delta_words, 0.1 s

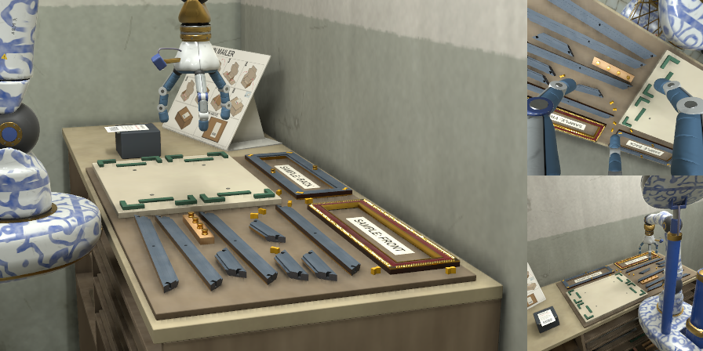R -129 311 1684, 0 100 -1, -23 1 97, 122, tips 0 -69 147, 60 35 147, -60 34 147. Base. Camera 554, 0 25 97, 100 0 0

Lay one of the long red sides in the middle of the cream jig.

R right 0 tipaway 0 close 15t500505500i491495500m509495500 B500500500
